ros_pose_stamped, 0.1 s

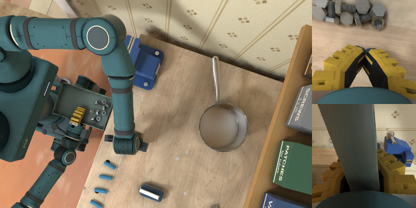R 299 58 842, 0 100 -8, -14 8 99, 3. L 560 17 924, 11 0 -99, -1 100 0, 0. Camera 618 101 1985, -3 7 -100, 94 34 -1
right_pose: {position: {x: 0.2992, y: 0.0585, z: 0.8425}, orientation: {x: -0.051, y: 0.733, z: 0.677, w: 0.049}}
right_gripper: {position: 0.0032}
left_pose: {position: {x: 0.5604, y: 0.0172, z: 0.9238}, orientation: {x: -0.004, y: 0.999, z: -0.001, w: 0.054}}
left_gripper: {position: 0.0000}

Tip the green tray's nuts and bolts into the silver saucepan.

right_pose: {position: {x: 0.2990, y: 0.0587, z: 0.8432}, orientation: {x: -0.052, y: 0.732, z: 0.678, w: 0.050}}
right_gripper: {position: 0.0000}
left_pose: {position: {x: 0.5598, y: 0.0174, z: 0.9243}, orientation: {x: -0.004, y: 0.998, z: -0.001, w: 0.055}}
left_gripper: {position: 0.0004}
